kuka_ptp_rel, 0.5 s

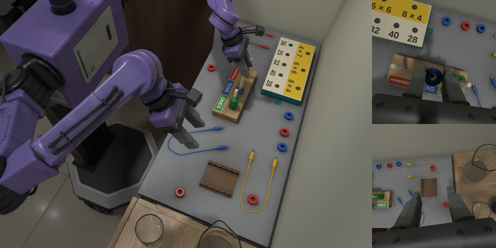R joints 114 59 97 116 53 106 17, 518 -202 355, 56 7 -83, 12 -99 0, 48. L joints 133 47 42 116 64 62 54, 554 217 162, 49 2 -87, 5 -100 0, 32. Torso joints 721. Camera 629 -547 974, -19 49 -85, 93 38 1

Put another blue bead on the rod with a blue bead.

R: PTP_REL {A1 -0.02, A2 -0.04, A3 -0.02, A4 -0.07, A5 0.00, A6 -0.02, A7 -0.02}
L: PTP_REL {A1 -4.75, A2 -0.91, A3 -1.15, A4 -0.37, A5 -4.94, A6 -3.40, A7 5.34}
L: GRIP(0.0)
